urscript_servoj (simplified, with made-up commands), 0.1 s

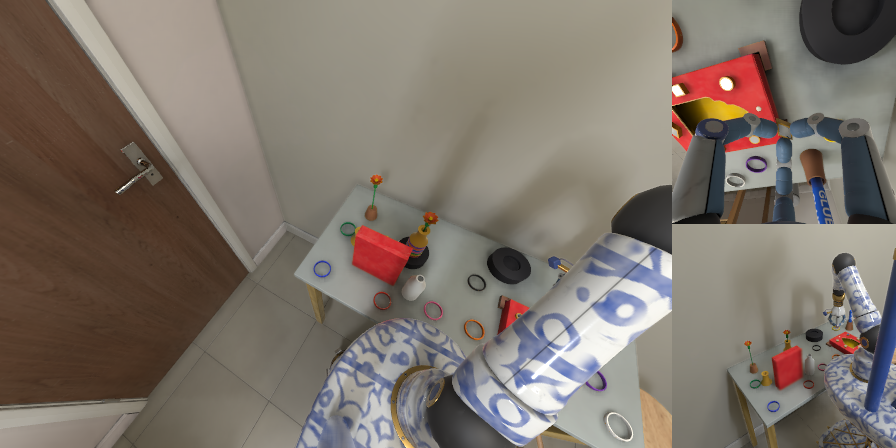R joints 11 41 -27 101 24 46 -4, 460 -248 93, -3 1 -100, 70 -71 -2, 14, tips 0 -17 132, 15 8 133, -11 6 132. Torso joints 535. Base. Camera 2 185 767, 49 27 -83, 48 -88 0
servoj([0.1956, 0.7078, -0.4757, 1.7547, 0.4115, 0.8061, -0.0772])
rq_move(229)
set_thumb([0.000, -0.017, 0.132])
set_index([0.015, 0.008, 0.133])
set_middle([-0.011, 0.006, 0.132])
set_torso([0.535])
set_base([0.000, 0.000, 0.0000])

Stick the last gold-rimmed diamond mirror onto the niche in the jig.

servoj([0.1541, 0.7038, -0.5102, 1.8481, 0.4271, 0.7497, 0.0224])
rq_move(254)
set_thumb([0.000, -0.014, 0.131])
set_index([0.011, 0.005, 0.130])
set_middle([-0.010, 0.007, 0.132])
set_base([0.000, 0.000, -0.0001])
